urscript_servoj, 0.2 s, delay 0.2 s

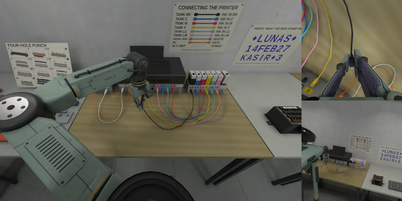R joints -64 103 86 112 -103 -89 -88, 678 54 91, -1 0 -100, -64 77 0, 11. Torso joints 618. Base. Head 0 45. Camera 237 0 570, 71 0 -71, 0 -100 0
servoj([-1.1119, 1.7890, 1.5060, 1.9463, -1.8007, -1.5547, -1.5347])
rq_move(232)
set_torso([0.618])
set_base([0.000, 0.000, 0.0000])
set_head([-0.0001, 0.7865])

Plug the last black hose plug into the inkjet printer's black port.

servoj([-0.8459, 1.7483, 1.5294, 1.6279, -1.7479, -1.6001, -0.9125])
rq_move(255)
set_base([0.000, 0.000, -0.0001])
